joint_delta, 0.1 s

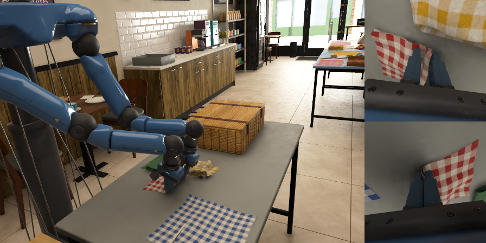R joints -32 43 36 16 -89 -59, 508 123 822, -29 16 -95, -96 0 29, 6. L joints 4 22 71 9 -110 -92, 508 218 821, -28 -16 -95, 96 -1 -29, 20. Torso joints 708. Base. Camera 1074 -663 1451, -49 80 -34, 87 49 -7

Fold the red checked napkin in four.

R500510483492515497512 L497508490496507502503
